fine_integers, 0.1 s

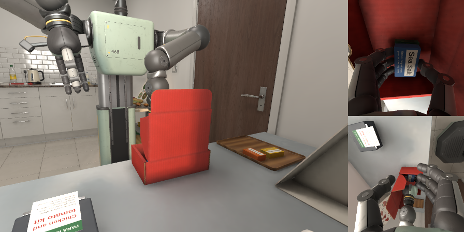R 503 -255 1104, 22 16 -96, -97 8 -21, 45, tips 0 -32 144, 23 31 146, 0 31 146, -23 31 146. L 549 -29 866, 6 0 -100, 98 -18 6, 44, tips 0 32 145, 23 -30 147, 0 -30 147, -23 -30 147. Base. Camera 1074 -290 1146, -83 50 -22, 51 86 3
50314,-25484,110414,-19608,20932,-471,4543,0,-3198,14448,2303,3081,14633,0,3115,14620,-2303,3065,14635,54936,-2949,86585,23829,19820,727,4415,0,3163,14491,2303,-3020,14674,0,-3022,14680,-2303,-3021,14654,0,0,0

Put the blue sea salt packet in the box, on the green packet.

50320,-25515,110405,-19606,20937,-473,4595,0,-3230,14450,2303,3103,14632,0,3135,14618,-2303,3064,14633,54945,-2940,86563,23809,19813,749,4711,0,3329,14518,2303,-3114,14672,0,-3119,14680,-2303,-3121,14658,1,-3,-2
